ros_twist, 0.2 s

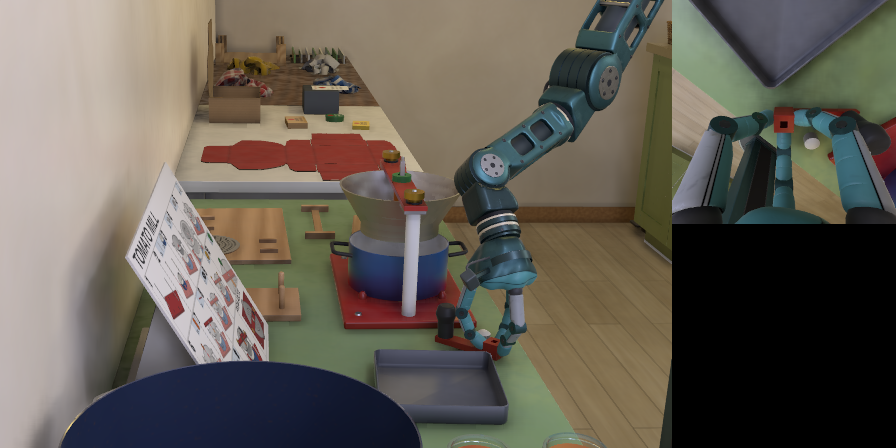R 417 341 786, 0 0 -100, 32 -95 0, 19, tips 0 -20 152, 18 10 151, -11 7 152. Base. Camera 749 1605 1356, -7 -95 -30, -100 7 2

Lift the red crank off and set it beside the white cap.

twist: {linear: {x: 0.000, y: 0.000, z: 0.000}, angular: {x: 0.00, y: 0.00, z: 0.00}}
gripper: {position: 0.004}
thumb: {thumb_x: 0.000, thumb_y: 0.000, thumb_z: 0.000}
index: {index_x: 0.000, index_y: 0.000, index_z: 0.000}
middle: {middle_x: 0.000, middle_y: 0.000, middle_z: 0.000}
cmd_vel: {linear: {x: 0.000, y: 0.000}, angular: {z: 0.00}}
